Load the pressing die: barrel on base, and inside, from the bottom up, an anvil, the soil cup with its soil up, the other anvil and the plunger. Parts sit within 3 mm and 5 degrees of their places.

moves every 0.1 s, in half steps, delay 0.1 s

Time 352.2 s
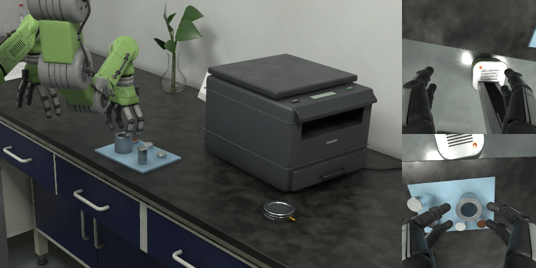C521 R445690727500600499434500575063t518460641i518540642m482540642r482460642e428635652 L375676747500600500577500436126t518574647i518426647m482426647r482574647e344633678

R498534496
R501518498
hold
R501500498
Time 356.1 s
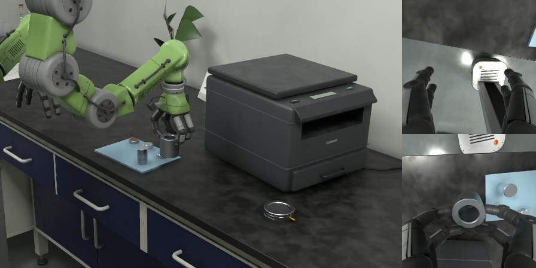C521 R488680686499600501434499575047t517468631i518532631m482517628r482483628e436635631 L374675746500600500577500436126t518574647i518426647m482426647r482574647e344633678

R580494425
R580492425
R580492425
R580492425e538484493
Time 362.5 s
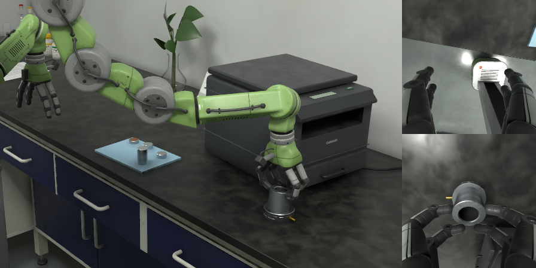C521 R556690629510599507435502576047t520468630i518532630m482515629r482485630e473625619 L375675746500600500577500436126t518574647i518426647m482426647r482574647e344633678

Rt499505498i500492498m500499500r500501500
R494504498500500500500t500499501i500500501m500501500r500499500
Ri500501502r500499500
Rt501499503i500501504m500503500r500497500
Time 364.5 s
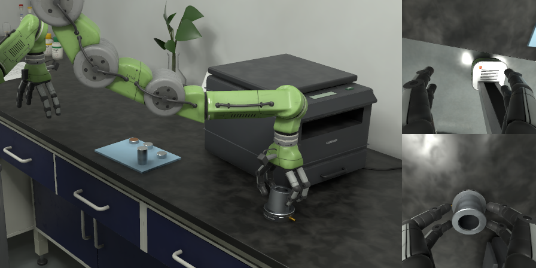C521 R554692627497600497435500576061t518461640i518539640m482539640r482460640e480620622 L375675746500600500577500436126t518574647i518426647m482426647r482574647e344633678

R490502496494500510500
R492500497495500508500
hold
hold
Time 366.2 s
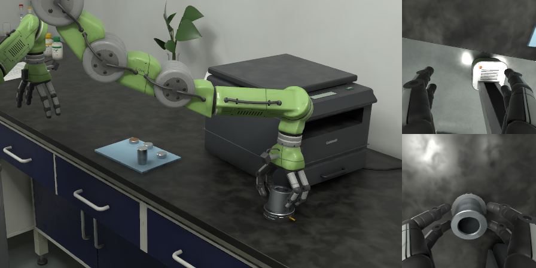C521 R554693627491599493435499576061t518461640i518539640m482539640r482460640e485616623 L375675746500600500577500436126t518574647i518426647m482426647r482574647e344633678

hold
Rt500501498i500497496m500497496r500503496
Rt500506493i500492490m500491490r500509490
Rt500511491i500488491m500488491r500512491
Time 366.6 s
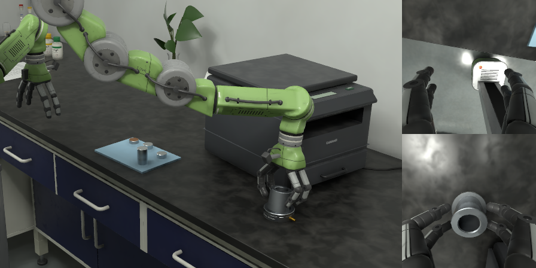C521 R554693627491599493435499576055t518463637i518535636m482535636r482464636e485616623 L375675746500600500577500436126t518574647i518426647m482426647r482574647e344633678

Rt500510493i500490494m500490494r500510494
Ri500502500m500497498r500503498
Rt500500503i500498499r500501499
Rt500499505i500489495m500491496r500509496
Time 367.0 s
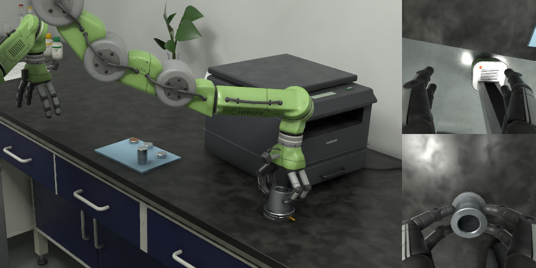C521 R554693627491599493435499576044t518470632i518531632m482529631r482472631e485616623 L375675746500600500577500436126t518574647i518426647m482426647r482574647e344633678

Rt500507502i500479490m500481492r500518492
Rt500514497i500475487m500476488r500523489
Rt500515495i500477489m500479490
hold
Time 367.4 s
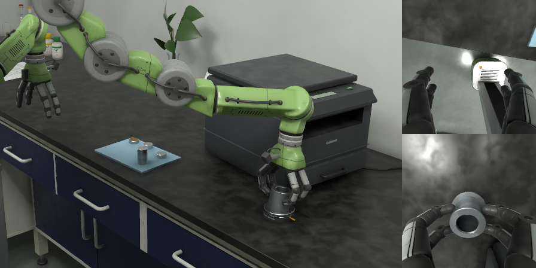C521 R554694628491599493435499576042t518470636i518528630m482526630r482472630e485616623 L375675746500600500577500436126t518574647i518426647m482426647r482574647e344633678

Rm500480491
hold
Ri500477490
R498492496
R498490496
R497490498500500496500
R497490498502500494500t500515494
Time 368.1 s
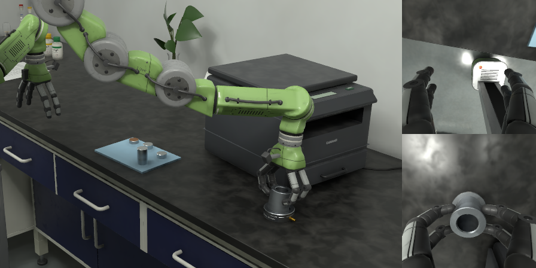C521 R554693627491599493435499576041t519470636i518528631m482526630r482472631e483617623 L375675746500600500577500436126t518574647i518426647m482426647r482574647e344633678

R497490498502500494500
R497490498502500494500
R496490500502500494500
R496490500502500494500
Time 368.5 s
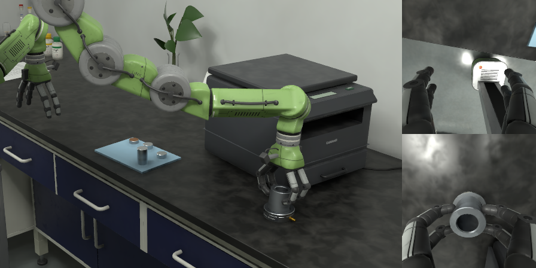C521 R554693627495600494435501576041t519470636i518528631m482526630r482472631e480620622 L375675746500600500577500436126t518574647i518426647m482426647r482574647e344633678

R496492500502500494500t500516492m500480491r500523489
R497490498502500494500
R496490500503500495500
R496490500503500495500
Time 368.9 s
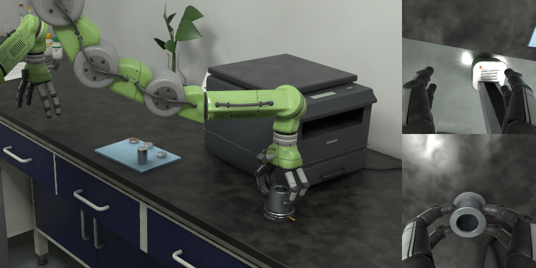C521 R554692627500600496435503576041t519471636i518528631m482526631r482473631e477622622 L375675746500600500577500436126t518574647i518426647m482426647r482574647e344633678

hold
R497492498499500497500
hold
hold
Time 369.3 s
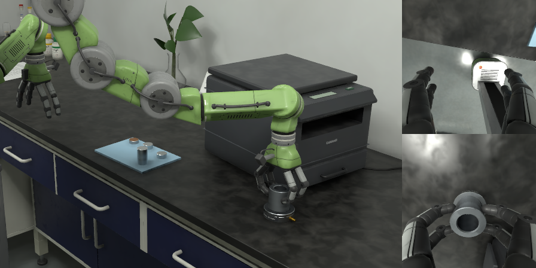C521 R554692627502600496435504576041t519471636i518528631m482526631r482473631e476623621 L375675746500600500577500436126t518574647i518426647m482426647r482574647e344633678

hold
Rt499516492m500480491r500522490
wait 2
R495492504
R496492507
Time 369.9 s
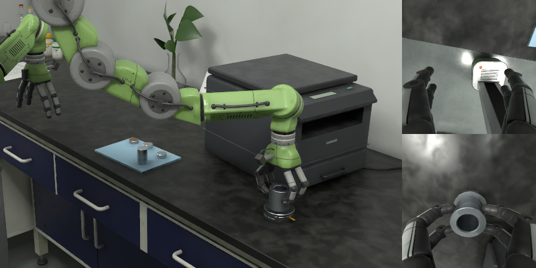C521 R554692627502600496435504576041t519471636i518529631m482526631r482473631e475623621 L375675746500600500577500436126t518574647i518426647m482426647r482574647e344633678

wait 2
R497494501
Ri501477490m501480492r501522491
R497492501
hold
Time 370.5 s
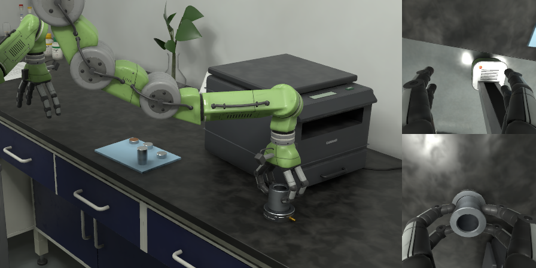C521 R554692628502600496435504576041t519471636i518529631m482526631r482473631e476623622 L375675746500600500577500436126t518574647i518426647m482426647r482574647e344633678

hold
hold
R498496499t499515492i501477490m501481491r501521490
R498498499
R498500499t499515493i501478491m501481492r501520491
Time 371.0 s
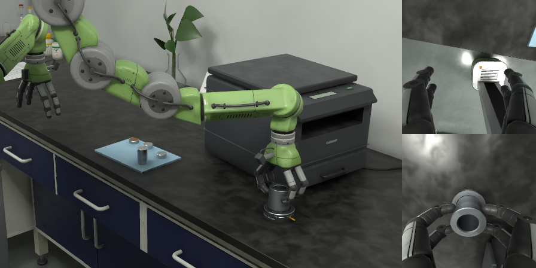C521 R554692628502600496435504576042t519471636i518529632m482526632r482473632e476623622 L375675746500600500577500436126t518574647i518426647m482426647r482574647e344633678

R496502500
R496502500
R494502501
hold
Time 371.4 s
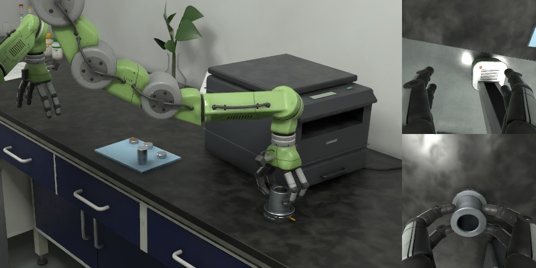C521 R554693628502600496435504576042t519471636i518529632m482526632r482473632e476623622 L375675746500600500577500436126t518574647i518426647m482426647r482574647e344633678

R494502498
hold
hold
R496498500500500500500t500507496i501488496m501490496r500510496
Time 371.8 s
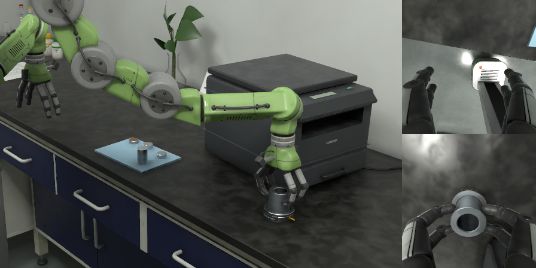C521 R554694628502600497435504576042t519471636i518529632m482526632r482473632e476623622 L375675746500600500577500436126t518574647i518426647m482426647r482574647e344633678

Rt501500500i500499500m500499500r500501500
Rt500499500i500501500m500501500r500499500
Rt500499502i500502500m500502500r500499500
Rt499498504i500502500m500503500r500498500
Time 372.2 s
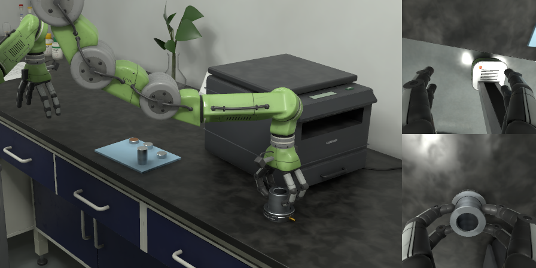C521 R554694628502600497435504576045t519469637i518530632m482526632r482472632e476623622 L375675746500600500577500436126t518574647i518426647m482426647r482574647e344633678

Rt500498504i500503500m500503500r500497500
Rt500493505i500507504m500509504r500490505
Rt500492504i500506504r500492505
Rt500495500i500503503r500495503
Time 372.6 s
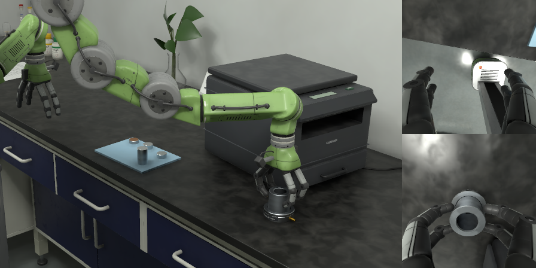C521 R554694628502600497435504576054t519464642i518535634m482532634r482466635e476623622 L375675746500600500577500436126t518574647i518426647m482426647r482574647e344633678

Rt500499496
Rt500503493
Rr500501500
Rt500502497
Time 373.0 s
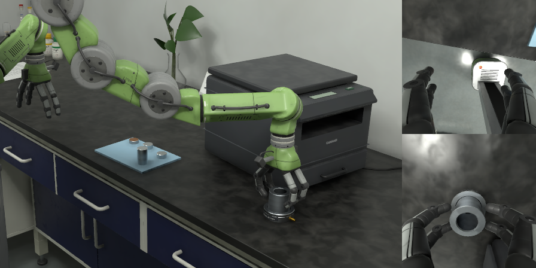C521 R554694628502600497435504576057t519463638i518536636m482536636r482463636e476623622 L375675746500600500577500436126t518574647i518426647m482426647r482574647e344633678

hold
hold
R498480499m500500501
R498460499
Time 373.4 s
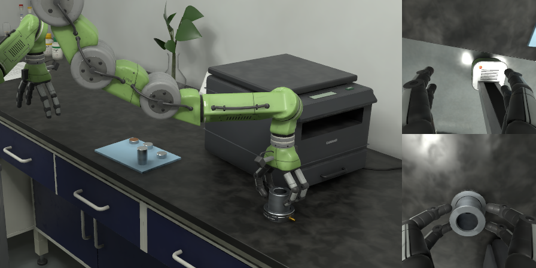C521 R554692628502600497435504576056t519464636i518536636m482536636r482464636e476623622 L375675746500600500577500436126t518574647i518426647m482426647r482574647e344633678

R497438501r500499500
R491426506t500502498i500497496m500497496r500503496
R467440529t500508494i500492494m500491494r500508494
R444464555t500512495i500488495m500488495r500512495
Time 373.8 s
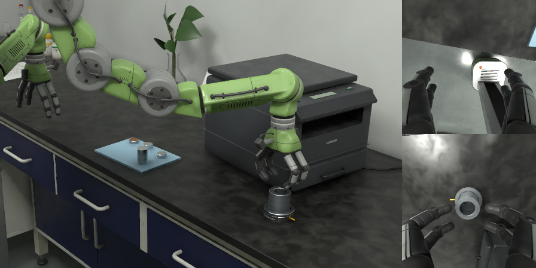C521 R551679630503600497435504576050t519467634i518533633m482533633r482467633e473622623 L375675746500600500577500436126t518574647i518426647m482426647r482574647e344633678

R431484572501500503500i500489498m500489498r500511498
R426494579i500494499m500494499r500506499
R425500578i500495500m500494500r500505500
R426500576t500504500
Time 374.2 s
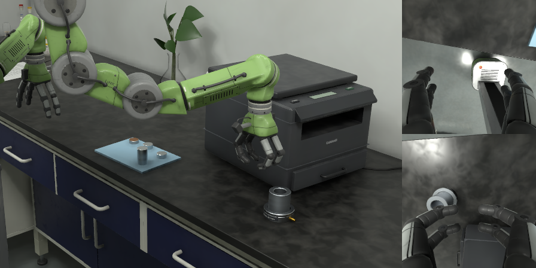C521 R536677647503600497435504576031t519476631i518523631m482523631r482477631e461626628 L375675746500600500577500436126t518574647i518426647m482426647r482574647e344633678

R425500578503500502500t500505499i500498499m500498499r500502499
R425500578t500506498i500496497m500496497r500504497
R425500578t500501500i500499500m500500499r500501500
R425500578502498504500t500499500i500497500m500497499r500503500
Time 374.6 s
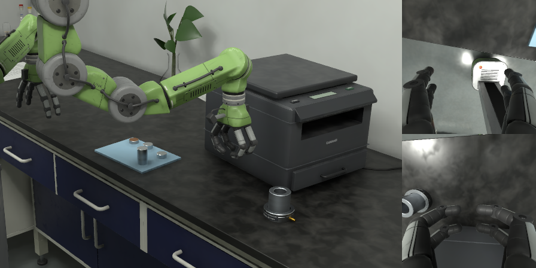C521 R521677664502600498435503576021t519482629i518519629m482519629r482481629e451630631 L375675746500600500577500436126t518574647i518426647m482426647r482574647e344633678

R428500577t500498501i500501502m500501502r500499502
R426500576
R426500576m500502501
R426498576503500502500m500501500
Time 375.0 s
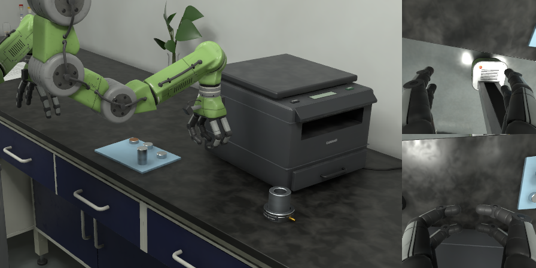C521 R505677681501600499434502575024t519480630i518520631m482519631r482480631e445631635 L375675746500600500577500436126t518574647i518426647m482426647r482574647e344633678

R427498575
R427498575
R429500576
R429500576e488496530
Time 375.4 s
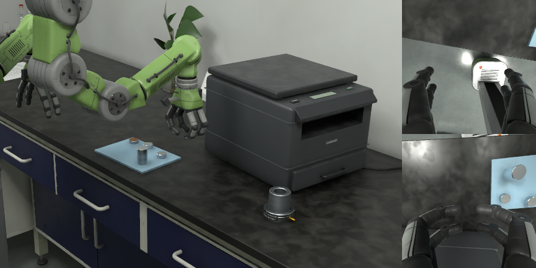C521 R489677698501600499434501575024t519480630i518520631m482520631r482480631e441632641 L374675746500600500577500436126t518574647i518426647m482426647r482574647e344633678

R431500572e488492530
R435506565
R451522552
R467538534
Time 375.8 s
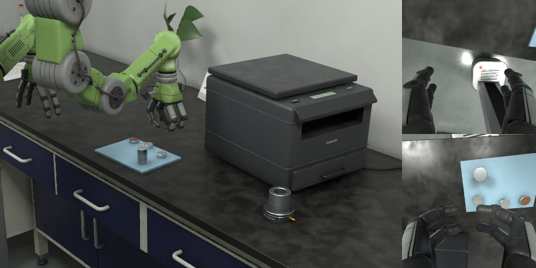C521 R476680713501600499434501575024t519480630i518520631m482520631r482480631e438632647 L374675746500600500577500436126t518574647i518426647m482426647r482574647e344633678

R483540515
R495534504
R500518500
hold
